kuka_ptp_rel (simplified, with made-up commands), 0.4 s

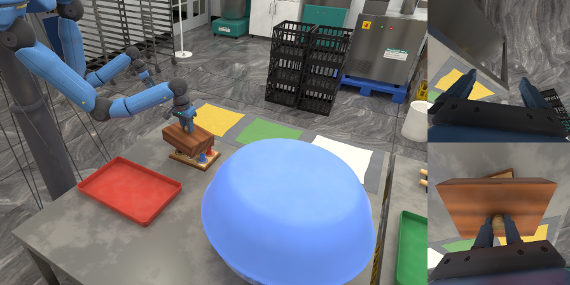R joints -8 30 82 9 -104 -45, 623 -106 145, 11 17 -98, -83 56 0, 27. L joints 24 -14 133 5 -98 -12, 387 331 129, 37 6 -93, -17 98 0, 94. Torso joints 770. Base. Camera 749 -1204 846, -1 82 -58, 100 1 1

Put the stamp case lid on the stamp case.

R: PTP_REL {A1 2.53, A2 5.25, A3 -11.01, A4 1.65, A5 3.03, A6 -15.63}
R: GRIP(0.0)
L: PTP_REL {A1 0.04, A2 -0.04, A3 0.08, A4 0.03, A5 -0.02, A6 -0.03}
